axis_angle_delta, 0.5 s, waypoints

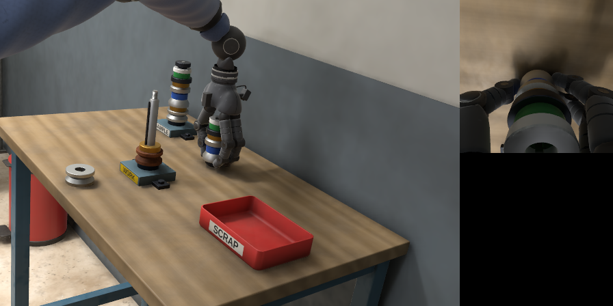R 919 193 29, 1 0 -100, 17 -99 0, 45, tips 0 -34 177, 15 33 178, -15 33 178. Camera 303 -885 497, 49 80 -35, 87 -47 14

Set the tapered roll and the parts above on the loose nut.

position: 0.0 -0.1 -0.5; gripper: 3.0; thumb: 0.0 1.0 -0.3; index: 0.0 -0.9 -0.3; middle: 0.0 -0.8 -0.2
